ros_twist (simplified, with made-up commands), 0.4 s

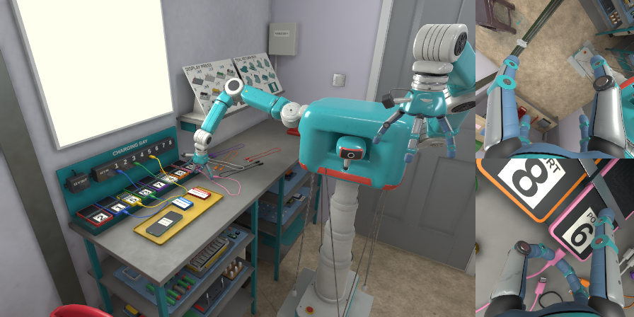R 234 -702 35, -5 -26 -96, -100 1 5, 6, tips 0 -9 111, 83 0 119, 0 11 112, -90 0 113. L 538 218 488, 0 -1 -100, 0 -100 1, 126, tips 0 73 123, 73 0 123, 0 -73 123, -73 0 123. Base. Camera 1248 224 741, -75 -50 -42, -55 84 -2

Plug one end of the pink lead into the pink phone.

right_twist: {linear: {x: 0.000, y: -0.015, z: 0.007}, angular: {x: -0.04, y: 0.01, z: 0.01}}
right_gripper: {position: 0.000}
right_thumb: {thumb_x: 0.000, thumb_y: 0.003, thumb_z: -0.002}
right_index: {index_x: -0.003, index_y: 0.000, index_z: 0.002}
right_middle: {middle_x: 0.000, middle_y: 0.000, middle_z: 0.000}
right_ring: {ring_x: 0.016, ring_y: 0.000, ring_z: 0.009}
left_twist: {linear: {x: 0.000, y: 0.000, z: 0.000}, angular: {x: 0.00, y: 0.00, z: 0.00}}
left_gripper: {position: 0.126}
left_thumb: {thumb_x: 0.000, thumb_y: 0.000, thumb_z: 0.000}
left_index: {index_x: 0.000, index_y: 0.000, index_z: 0.000}
left_middle: {middle_x: 0.000, middle_y: 0.000, middle_z: 0.000}
left_ring: {ring_x: 0.000, ring_y: 0.000, ring_z: 0.000}
cmd_vel: {linear: {x: 0.000, y: 0.000}, angular: {z: 0.000}}
